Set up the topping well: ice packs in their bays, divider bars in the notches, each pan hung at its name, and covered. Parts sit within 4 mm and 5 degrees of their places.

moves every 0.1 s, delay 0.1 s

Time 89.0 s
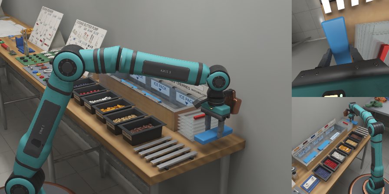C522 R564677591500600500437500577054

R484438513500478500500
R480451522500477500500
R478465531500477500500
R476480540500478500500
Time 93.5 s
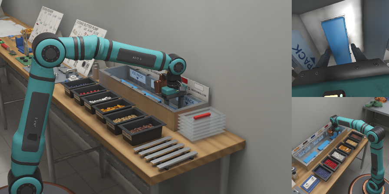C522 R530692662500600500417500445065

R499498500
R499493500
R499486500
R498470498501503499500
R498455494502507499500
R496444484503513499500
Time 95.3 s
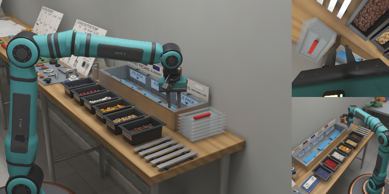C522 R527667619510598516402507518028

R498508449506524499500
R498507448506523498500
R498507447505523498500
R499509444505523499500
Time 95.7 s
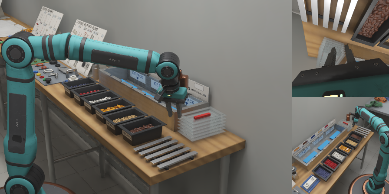C522 R527670602516597520411506545028

R499510441505524499500
R499513437505523499500
R498515435505522499500
R498521437504518499500
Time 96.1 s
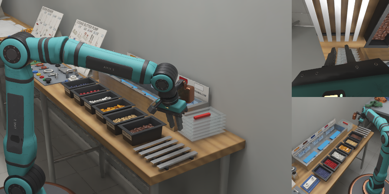C522 R527673583523595521427503568028

R498525442503514499500
R498527457501509499500
R499523474
R499515489
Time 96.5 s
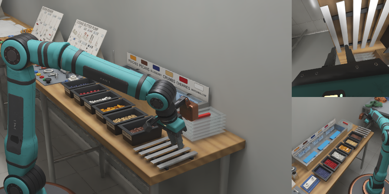C522 R527681563527594521440499580028

hold
R499502499
hold
hold
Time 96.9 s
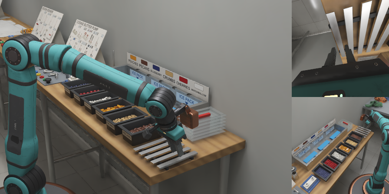C522 R527685560528594520442500581028

hold
hold
R499499501
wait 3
R500502500
R500507501
R500514501
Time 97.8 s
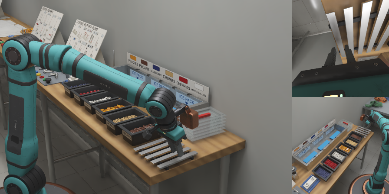C522 R527686560528594520442500581028

R500518501
R500516500
R499512500
R499507500
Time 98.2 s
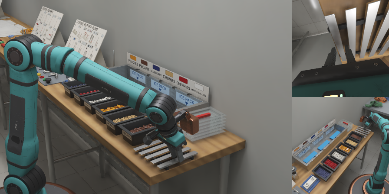C522 R527692560528594520442500581028

hold
R499501500
hold
R499499500500500500482
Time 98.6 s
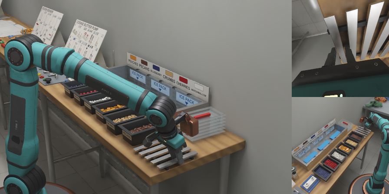C522 R527694560528594520442500581028

hold
hold
hold
R499495500
R499489500
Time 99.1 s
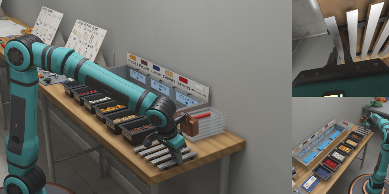C522 R527694560528594520442500581019

R498477502
R497463506
R494452515
R491448527
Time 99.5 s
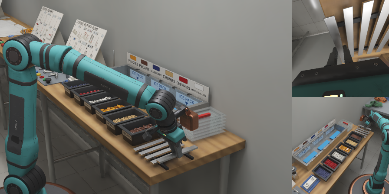C522 R527686561528594520442500581019

R490454540
R491463552
R493475560500501500500
R496484565
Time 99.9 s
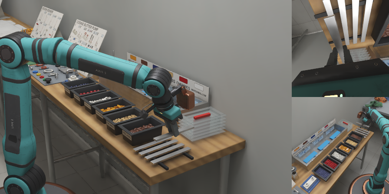C522 R524670577528594519442501581019

R498490567
R499493568
R499494568501501500500
R499495568
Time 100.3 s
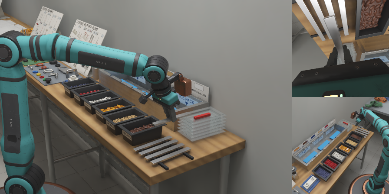C522 R524668597528594518443501582019

R499495568
R500495568
R500495568
R501496568501501499500
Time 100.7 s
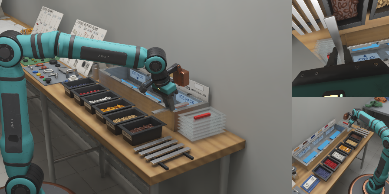C522 R524667620528594518443501582019

R502497568
R504499567
R507502565
R511505560501500500500
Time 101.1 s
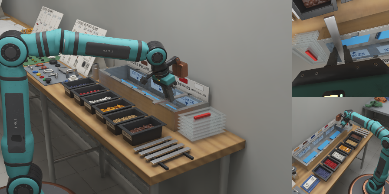C522 R525666643529594518444501583019

R513507548
R513509533
R510506518
R505503508
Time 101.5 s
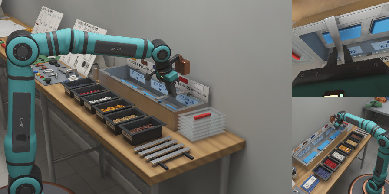C522 R530669659528594519444500583019

hold
hold
hold
hold
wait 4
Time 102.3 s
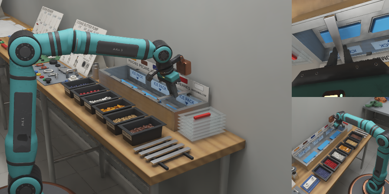C522 R530670660528594519444500583019

R500502500
R502506501
R502509501
R501508500
R499505500
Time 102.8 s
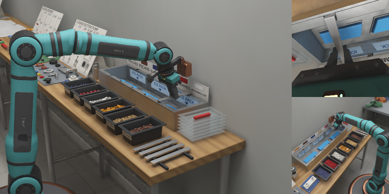C522 R531672661528594519444500583019

hold
hold
hold
R499501500
R499503499500500500510
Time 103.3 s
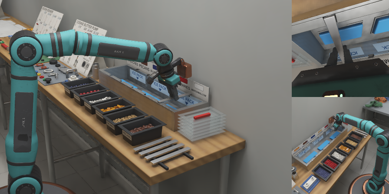C522 R531673661528594519444500583019

R499503499
hold
hold
R499498500
R499493500
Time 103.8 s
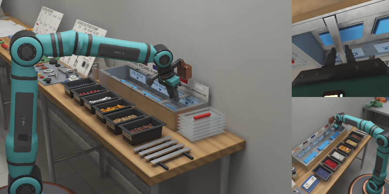C522 R531675661528594519444500583029

R498486498
R496477489
R494473477
R491476460
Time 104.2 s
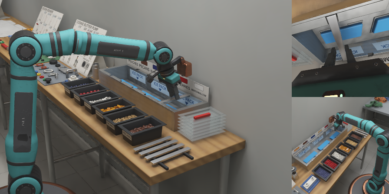C522 R530669658528594519444500583029

R490484446
R490494437
R491501434500499500500
R492505433
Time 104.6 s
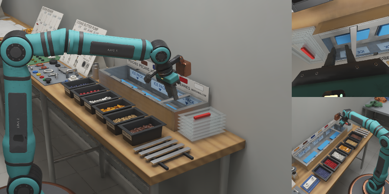C522 R528666641528594519444500583029

R492508433
R493509433499499500500
R493509433
R493510433
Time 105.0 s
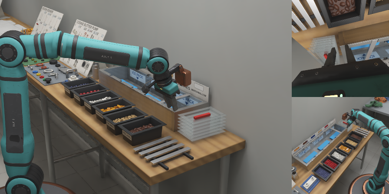C522 R526668619528594520443500582029

R493510433
R493511433499499500500
R493512433
R493514434
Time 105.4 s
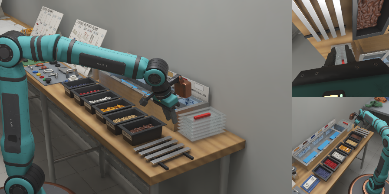C522 R524672596528594520442500582029

R494517435
R494522441500499500500
R495526449
R496525465
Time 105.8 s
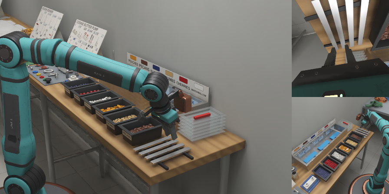C522 R522679575528594521441500581029

R498521480
R498512492
hold
hold
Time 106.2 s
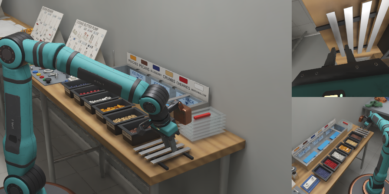C522 R521686567528594521441500581029

R499499500
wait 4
R500499501
hold
hold
hold
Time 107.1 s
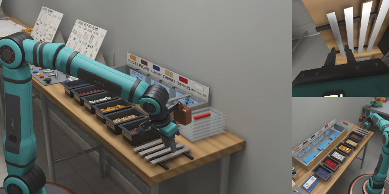C522 R522686568528594520441500581029

hold
R499502500
R499507500
R499513500499500500500
R499518500
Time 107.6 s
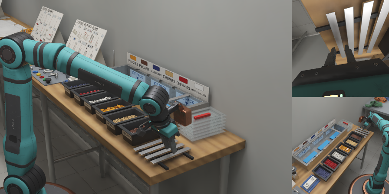C522 R522687568528594520441500581029

R499517501
R500513500
R499507500
R499503500
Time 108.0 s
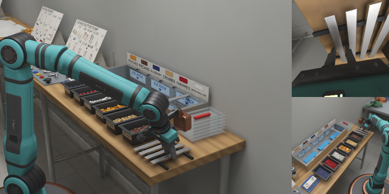C522 R522693568528594520441500581029

R499501500
hold
R499499500500500500481
hold
